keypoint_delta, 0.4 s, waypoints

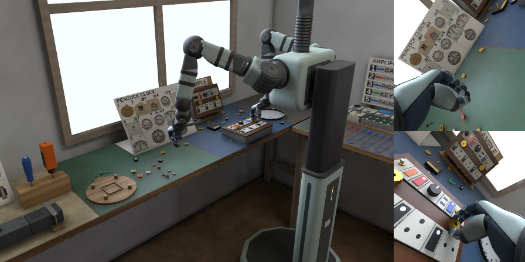R 319 735 1828, -1 100 -1, -54 1 84, 15, tips 12 26 104, 21 53 105, 5 53 105, -9 36 47. L -106 691 1442, 0 100 0, 52 0 -86, 11, tips 13 -27 104, 20 -50 105, 5 -51 105, -8 -36 47. Base. Camera 800, -1 40 92, 100 2 0

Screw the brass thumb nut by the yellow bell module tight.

R499500498480501513523500494t506517494i497489496m500491496r500499500 L500500500494500509505500490t501488496i499505498m500506497r500500500 B500500500
